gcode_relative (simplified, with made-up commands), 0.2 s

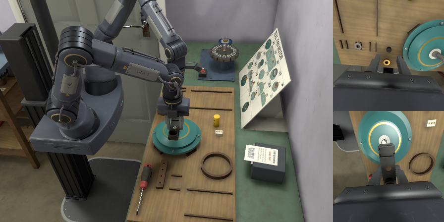R 462 -173 155, 0 0 -100, 100 1 0, 37. L 446 48 122, 0 0 -100, 0 -100 0, 45. Base. Camera 605 -986 958, -15 74 -66, 99 15 -6

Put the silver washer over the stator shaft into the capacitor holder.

T1 G91 G1 X-4.7 Y37.6 Z9.8 A-0.1 B0.0 C0.5 S0.0
T2 G91 G1 X-3.2 Y47.6 Z-14.6
